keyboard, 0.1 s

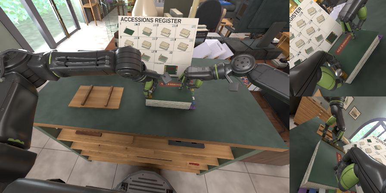R 171 375 380, -34 93 11, -89 -35 30, 0, tips 21 44 80, 17 50 125, 6 44 75, -10 40 66, -20 34 61. L 21 364 346, 0 100 -1, -48 -1 -88, 28, tips 15 -25 124, 24 -68 126, 6 -68 125, -10 -40 64, -21 -40 59. Base. Head 7 49. Camera 443, 0 75 66, 100 0 0

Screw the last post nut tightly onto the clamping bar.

R> d1 L> i1 q6 little 0 1 1
